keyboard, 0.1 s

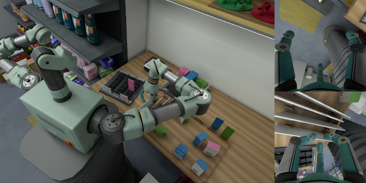R 68 817 632, -15 97 -19, -79 -23 -56, 24, tips 0 -20 147, 17 10 147, -17 10 147. L -505 725 832, 0 100 0, 97 0 22, 142, tips 0 82 147, 71 -41 147, -71 -41 147. Base. Camera 929, 0 75 66, 100 -1 0

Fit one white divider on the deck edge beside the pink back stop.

R> d6 f5 s4 e3
